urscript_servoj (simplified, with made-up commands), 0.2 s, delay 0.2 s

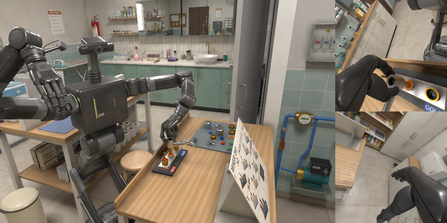R joints 139 65 -83 100 -82 106 -144, 367 -343 465, 0 0 -100, 100 0 0, 96, tips 15 -12 123, 21 106 124, 4 106 125, -13 107 122, -28 104 102. L joints 100 52 -103 105 128 -62 -75, 397 143 133, 11 -6 -99, 40 92 -1, 27, tips 15 -25 124, 21 -67 125, 6 -66 124, -10 -43 56, -22 -41 51. Torso joints 328. Base. Camera 1116 -592 703, -65 66 -37, 72 69 -4
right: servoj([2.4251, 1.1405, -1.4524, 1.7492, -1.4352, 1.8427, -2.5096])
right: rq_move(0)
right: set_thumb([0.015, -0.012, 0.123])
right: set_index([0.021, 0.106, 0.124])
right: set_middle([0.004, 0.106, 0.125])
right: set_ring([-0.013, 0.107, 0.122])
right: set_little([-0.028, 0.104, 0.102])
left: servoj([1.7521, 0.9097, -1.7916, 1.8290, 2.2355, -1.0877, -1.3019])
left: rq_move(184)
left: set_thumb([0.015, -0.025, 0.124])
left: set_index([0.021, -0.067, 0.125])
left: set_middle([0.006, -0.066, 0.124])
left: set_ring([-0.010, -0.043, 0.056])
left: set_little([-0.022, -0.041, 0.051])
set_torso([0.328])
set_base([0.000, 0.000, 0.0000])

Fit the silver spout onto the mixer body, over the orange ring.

right: servoj([2.4261, 1.1380, -1.4522, 1.7459, -1.4352, 1.8440, -2.5104])
left: servoj([1.7081, 0.9012, -1.8466, 1.8199, 2.2141, -1.0218, -1.3405])
left: rq_move(224)
left: set_thumb([0.022, -0.075, 0.098])
left: set_index([0.020, -0.039, 0.114])
left: set_middle([0.005, -0.044, 0.113])
left: set_little([-0.021, -0.041, 0.052])
set_base([0.000, 0.000, 0.0001])
